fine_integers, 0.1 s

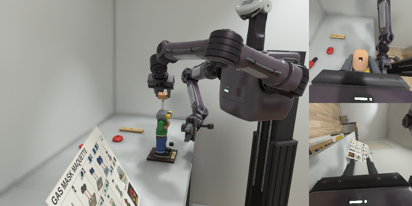R 295 -78 149, 58 81 0, 1 0 100, 36. L 369 -207 308, -34 -60 -72, -87 49 0, 45. Base. Camera 764 897 536, -30 -93 -22, -95 30 3
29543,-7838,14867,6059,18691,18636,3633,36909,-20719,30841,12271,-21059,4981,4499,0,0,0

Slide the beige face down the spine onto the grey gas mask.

29583,-7760,14883,6033,18702,18633,3633,36860,-20683,29563,12263,-21046,5001,3527,-1,3,4
